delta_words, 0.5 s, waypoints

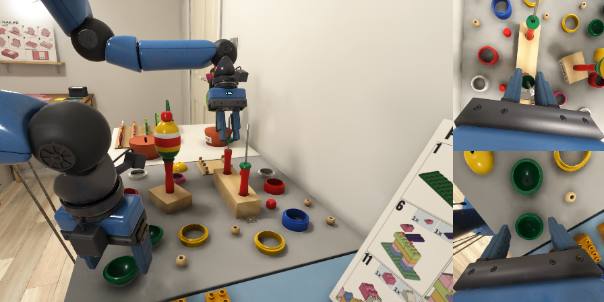R -155 298 310, 2 97 25, 100 0 -9, 71. L 15 189 634, 11 91 -41, -97 0 -26, 26. Base. Camera 339, 1 34 94, 100 -4 0

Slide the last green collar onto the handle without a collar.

R down 16 tipaway 0 L down 24 tipaway 0 close 26 B500500500
